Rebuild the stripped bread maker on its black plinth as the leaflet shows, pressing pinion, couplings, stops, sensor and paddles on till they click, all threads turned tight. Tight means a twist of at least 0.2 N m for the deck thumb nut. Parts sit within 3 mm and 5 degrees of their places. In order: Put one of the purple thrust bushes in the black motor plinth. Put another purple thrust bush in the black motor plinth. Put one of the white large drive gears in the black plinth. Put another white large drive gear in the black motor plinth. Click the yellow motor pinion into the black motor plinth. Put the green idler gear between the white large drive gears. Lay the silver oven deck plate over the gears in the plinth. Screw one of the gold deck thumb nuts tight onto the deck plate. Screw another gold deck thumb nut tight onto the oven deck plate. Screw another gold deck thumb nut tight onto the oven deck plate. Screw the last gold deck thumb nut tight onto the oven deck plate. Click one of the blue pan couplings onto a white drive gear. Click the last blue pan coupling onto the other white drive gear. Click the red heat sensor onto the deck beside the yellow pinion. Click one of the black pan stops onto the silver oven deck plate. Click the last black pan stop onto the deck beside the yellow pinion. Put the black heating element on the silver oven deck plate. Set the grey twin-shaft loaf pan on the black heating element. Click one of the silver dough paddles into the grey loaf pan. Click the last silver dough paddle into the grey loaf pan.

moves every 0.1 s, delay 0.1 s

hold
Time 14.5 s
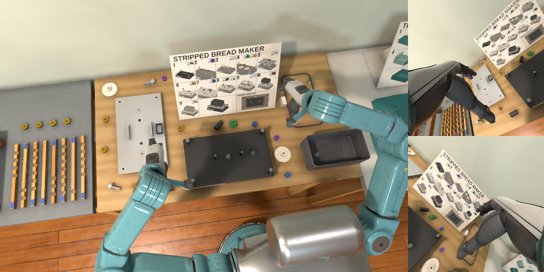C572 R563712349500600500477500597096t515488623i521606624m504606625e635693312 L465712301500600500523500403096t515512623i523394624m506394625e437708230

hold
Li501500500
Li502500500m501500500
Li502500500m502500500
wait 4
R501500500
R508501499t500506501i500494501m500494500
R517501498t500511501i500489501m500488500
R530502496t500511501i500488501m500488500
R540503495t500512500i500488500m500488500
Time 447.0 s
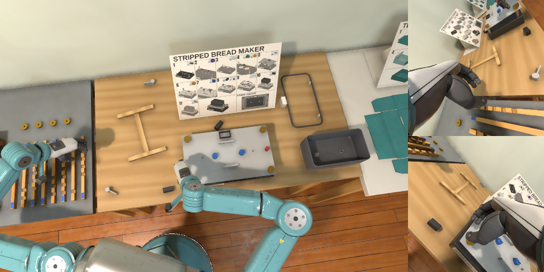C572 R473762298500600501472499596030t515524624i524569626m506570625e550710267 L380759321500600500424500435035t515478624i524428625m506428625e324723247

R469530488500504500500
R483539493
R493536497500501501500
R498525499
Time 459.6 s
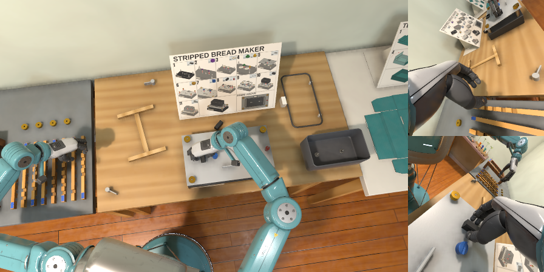C572 R495768321499600500400499493027t515526624i524568626m507567625e555724266 L380759321500600500424500435035t515478624i524428625m506428625e324723247

R502488500
R511481496
R522479490
R533486484
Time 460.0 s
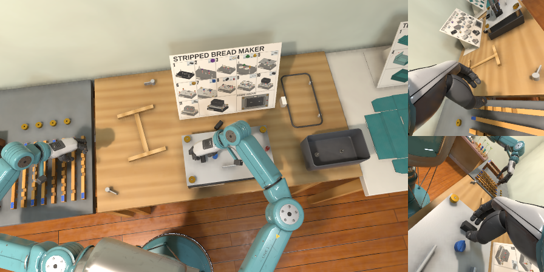C572 R499761319499600501400499493027t515526624i524568626m507567625e558722263 L380759321500600500424500435035t515478624i524428625m506428625e324723247

R541495481499500499500e529497477
R545500479e530499474
R545500479e528500472
R544500479e526502471
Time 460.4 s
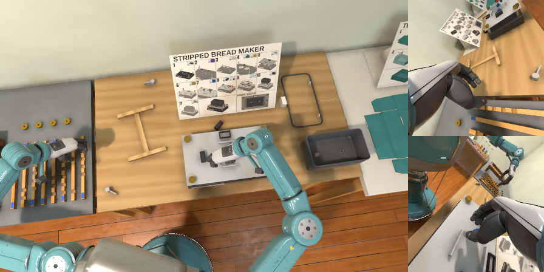C572 R517760311499600500400499493027t515526624i524568626m507567625e570721253 L380759321500600500424500435035t515478624i524428625m506428625e324723247

R544500479e523501472
R542501480
R538500483
R528500487
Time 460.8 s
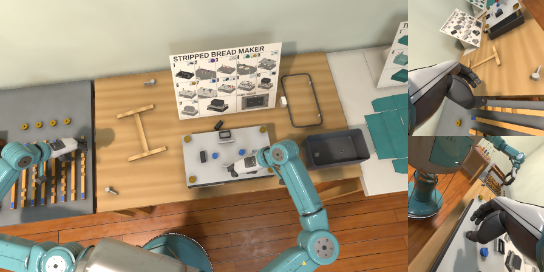C572 R535760302499600500400499493027t515526624i524568626m507567625e579722241 L380759321500600500424500435035t515478624i524428625m506428625e324723247

R518500491500500499500
R509500496
R503500499
hold
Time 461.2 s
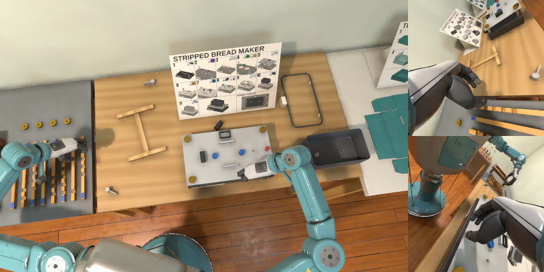C572 R540760300500600500400500493027t515526624i524568626m507567625e581722238 L380759321500600500424500435035t515478624i524428625m506428625e324723247

hold
B501500497
B503500490
B506500479
B510499467
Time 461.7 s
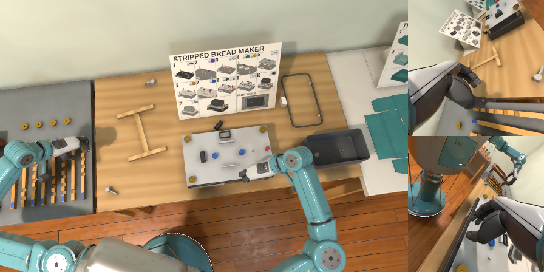C572 R543760298500600500400500496027t515526624i524568626m507567625e582722235 L384759324500600500422500437035t515478624i524428625m506428625e326723252

B513499457
B516499448
B518498440
B520498433
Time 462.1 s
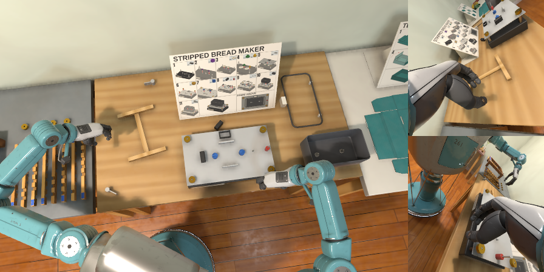C572 R561760289500600500401500512027t515526624i524568626m507567625e590722221 L407759339500600500414500450035t515478624i524428625m506428625e339723277

B522498428
B523498425
B523498423
B523497423
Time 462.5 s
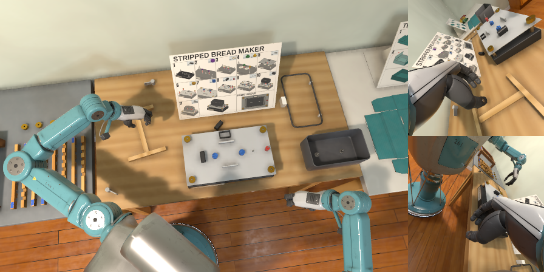C572 R583760271500600500406500534027t515526624i524568626m507567625e596722197 L446760354500600500404500471035t515478624i524428625m506428625e364723309

B523497425
B522498428
B520498432
B518498439
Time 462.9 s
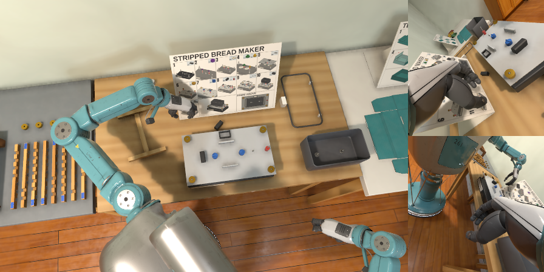C572 R601760248500600500416500554027t515526624i524568626m507567625e597722174 L485760360500600500400500493035t515478624i524428625m506428625e396723334

B516499447
B513499456
B510499465
B507500476
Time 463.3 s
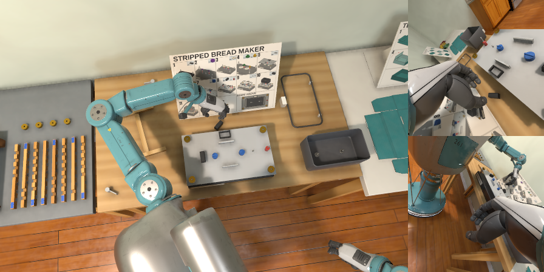C572 R609760232500600500424500565027t515526624i524568626m507567625e595722159 L510759359500600500400500507035t515478624i524428625m506428625e418723346

B504500487
hold
hold
hold
